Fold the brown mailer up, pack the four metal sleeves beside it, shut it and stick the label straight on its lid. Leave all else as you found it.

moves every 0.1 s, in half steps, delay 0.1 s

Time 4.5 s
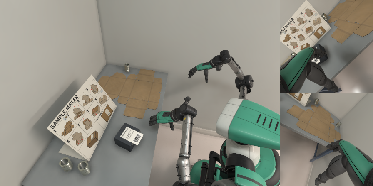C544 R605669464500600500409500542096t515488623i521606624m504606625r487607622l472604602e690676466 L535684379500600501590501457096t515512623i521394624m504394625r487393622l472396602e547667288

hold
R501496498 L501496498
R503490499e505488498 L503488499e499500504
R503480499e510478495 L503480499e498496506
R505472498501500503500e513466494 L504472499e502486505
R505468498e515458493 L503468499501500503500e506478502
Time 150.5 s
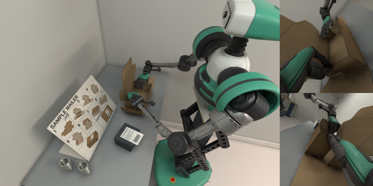C544 R512716490487584448466447422027t550606574i526643597m505653602r482645597l460623584e585657494 L491703438475594521500522402000t515459623i525449626m509446623r490457556l478458551e547655336

R503516499500500494500l499499502
Rt501497504 L499522497
R503516499500500494500
Rl499498503
R503518497501500492500 Lt506468483m496514492
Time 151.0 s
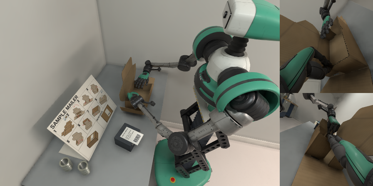C544 R513716490488584447465447423029t549605576i526643597m505653602r482645597l460626582e585657494 L491703438475594521500522403000t515459623i525449626m509446623r490457556l478458551e548655336

R503516497499500491500
R503516497499500491500l500497504
R503516497499500491500t501499501l500496504
R503516499499500489500
Rt500500501l500496505
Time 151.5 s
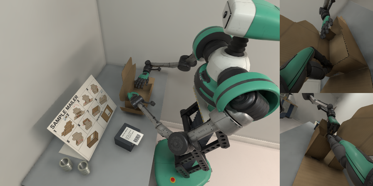C544 R513715490490584447464447423029t550604577i526643597m505653602r482645597l460625583e585657494 L491703438475594521500522402000t514459623i525449626m507446624r490457556l478458551e548655336

Rt499500500l499496504
Rl499495505
Rt500500499
Rt502500499l499495504 Lt508468483m498514493
Rt501501499l499497502
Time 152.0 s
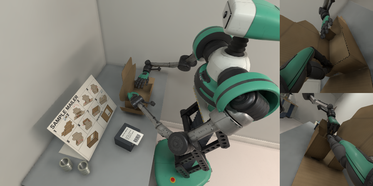C544 R513715490490584447465447423029t550604576i526643597m505653602r482645597l461623585e585657494 L491703438475594521500522402000t514459623i525449626m507446624r490457556l478458551e548655336

Rt501501498l498498501
Rl498498500
Rl498499499 Lm496515492
Rl498500498
Rl498500498
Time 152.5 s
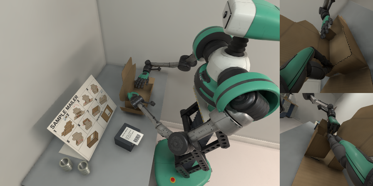C544 R513715490489584447465447423028t551605574i526643597m505653602r482645597l460624584e585657494 L491703438475594521500522402000t515459623i525449626m506446624r490457556l478458551e548655336

Rl498500498 Lm500514492
Rl499500498
Rl499500498 Lt509468483m502513493
Rl499500498
Rl499500498 L494522498
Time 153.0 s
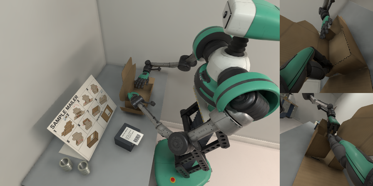C544 R513716490490584447464447423028t551605573i526643597m505653602r482645597l459626581e585657494 L491703438475594521500522402000t514459623i525449626m505446624r490457556l478458551e548655336

Rl499500497 Lt508469484m498515492
Lt505469484m497513493
hold
R499510497499498496500t501498503l500496503
Rl500498503
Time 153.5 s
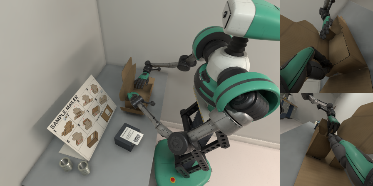C544 R513717490492584446463448423027t549607572i526643597m505653602r482645597l459627577e584657494 L491703438475594521500522402000t513458623i525449626m504446624r490457556l478458551e548655336

Rl500498504
hold
Rt502498503l500498503
R500512500l501498503
Rl501498503
Rl501498503
Rl500498504
hold
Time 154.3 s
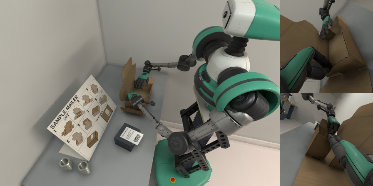C544 R513716490492584446463447423028t550606574i526643597m505653602r482645597l460624582e584657494 L491703438475594521500522402000t513458623i525449626m503446624r490457556l478458551e548655336

hold
Rl500497504
L495504502500500500500t505476489i494515494m502511494
L494510498497504497500t502492497i498505498m501504498
L491516495495508496500t500501500i501500500m499500500
